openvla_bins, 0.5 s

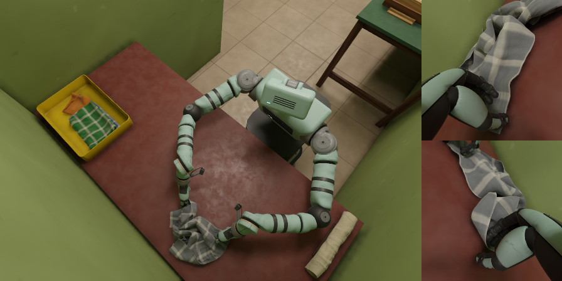R -113 265 1154, -1 41 91, -12 90 -41, 22, tips 13 22 104, 18 56 106, 3 56 105. L 56 418 1090, -2 41 91, 88 -43 21, 27, tips 13 -20 105, 18 -60 105, 3 -59 105. Base. Camera 1178, 1 -40 -91

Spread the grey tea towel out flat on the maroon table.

128 130 127 129 127 128 10 128 133 128 128 121 127 128 121 128 125 130 128 128 128 128 35 128 123 128 128 134 128 128 134 128 128 128 128
